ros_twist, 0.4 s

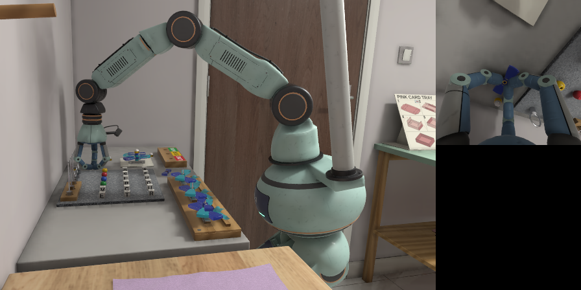R 560 -133 1, 1 0 -100, -8 100 0, 7, tips 0 -19 133, 7 4 132, -7 4 133. Base. Camera 333 1022 314, -15 -97 -19, -99 14 4

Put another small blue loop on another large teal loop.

twist: {linear: {x: -0.007, y: 0.009, z: 0.090}, angular: {x: 0.00, y: 0.00, z: -0.13}}
gripper: {position: 0.000}
thumb: {thumb_x: 0.000, thumb_y: 0.000, thumb_z: 0.000}
index: {index_x: 0.000, index_y: 0.000, index_z: 0.000}
middle: {middle_x: 0.000, middle_y: 0.000, middle_z: 0.000}
cmd_vel: {linear: {x: 0.000, y: 0.000}, angular: {z: 0.000}}
